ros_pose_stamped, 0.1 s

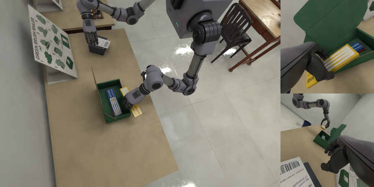R 535 -125 931, -2 34 -94, -3 94 34, 34, tips 15 22 124, 23 71 125, 5 72 125, -13 72 121, -33 72 109. L 417 348 928, 1 0 -100, -98 -19 -1, 46, tips 16 -16 124, 23 -77 126, 5 -77 125, -13 -77 122, -33 -71 110. Base. Camera 574 608 1718, -26 -33 -91, -94 30 17
right_pose: {position: {x: 0.5354, y: -0.1255, z: 0.9312}, orientation: {x: 0.014, y: -0.985, z: -0.173, w: 0.008}}
right_gripper: {position: 0.0340}
right_thumb: {thumb_x: 0.0150, thumb_y: 0.0225, thumb_z: 0.1242}
right_index: {index_x: 0.0227, index_y: 0.0713, index_z: 0.1250}
right_middle: {middle_x: 0.0050, middle_y: 0.0716, middle_z: 0.1250}
right_ring: {ring_x: -0.0130, ring_y: 0.0717, ring_z: 0.1213}
right_little: {little_x: -0.0333, little_y: 0.0718, little_z: 0.1090}
left_pose: {position: {x: 0.4170, y: 0.3479, z: 0.9282}, orientation: {x: -0.772, y: 0.636, z: -0.005, w: 0.005}}
left_gripper: {position: 0.0460}
left_thumb: {thumb_x: 0.0157, thumb_y: -0.0156, thumb_z: 0.1244}
left_index: {index_x: 0.0231, index_y: -0.0765, index_z: 0.1256}
left_middle: {middle_x: 0.0050, middle_y: -0.0767, middle_z: 0.1254}
left_ring: {ring_x: -0.0135, ring_y: -0.0770, ring_z: 0.1220}
left_little: {little_x: -0.0331, little_y: -0.0710, little_z: 0.1096}
base: {forward: 0.0000, left: 0.0000, turn_left: 0.000}

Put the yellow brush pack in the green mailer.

right_pose: {position: {x: 0.5356, y: -0.1248, z: 0.9313}, orientation: {x: 0.014, y: -0.985, z: -0.173, w: 0.008}}
right_gripper: {position: 0.0338}
right_thumb: {thumb_x: 0.0152, thumb_y: 0.0224, thumb_z: 0.1242}
right_index: {index_x: 0.0228, index_y: 0.0718, index_z: 0.1250}
right_middle: {middle_x: 0.0050, middle_y: 0.0708, middle_z: 0.1249}
right_ring: {ring_x: -0.0128, ring_y: 0.0714, ring_z: 0.1212}
right_little: {little_x: -0.0327, little_y: 0.0713, little_z: 0.1089}
left_pose: {position: {x: 0.4468, y: 0.3084, z: 0.9152}, orientation: {x: -0.740, y: 0.672, z: -0.001, w: 0.004}}
left_gripper: {position: 0.0311}
left_thumb: {thumb_x: 0.0176, thumb_y: -0.0377, thumb_z: 0.1204}
left_index: {index_x: 0.0222, index_y: -0.0640, index_z: 0.1236}
left_middle: {middle_x: 0.0050, middle_y: -0.0695, middle_z: 0.1242}
left_ring: {ring_x: -0.0135, ring_y: -0.0746, ring_z: 0.1217}
left_little: {little_x: -0.0327, little_y: -0.0709, little_z: 0.1095}
base: {forward: 0.0000, left: 0.0001, turn_left: 0.000}
